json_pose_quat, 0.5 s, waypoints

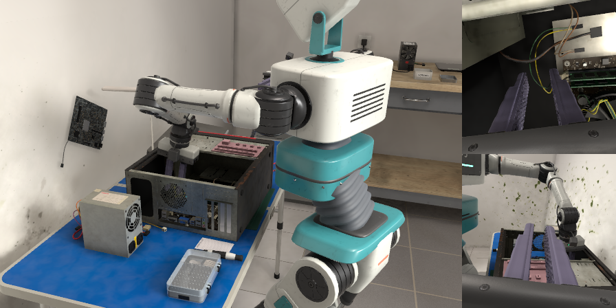R 446 -224 353, -23 97 0, 97 23 0, 16. L 524 149 52, 15 7 -99, -90 -40 -17, 32. Base. Camera -555 1032 739, 63 -68 -38, -73 -68 1
{"right": {"position": [0.446, -0.224, 0.353], "rotation": [0.554, -0.440, -0.553, -0.440], "gripper": 0.016}, "left": {"position": [0.524, 0.149, 0.052], "rotation": [0.072, -0.835, 0.544, -0.046], "gripper": 0.032}, "base": [0.000, 0.000, 0.000]}

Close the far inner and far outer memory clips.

{"left": {"position": [0.515, 0.145, 0.054], "rotation": [0.070, -0.834, 0.545, -0.046]}}
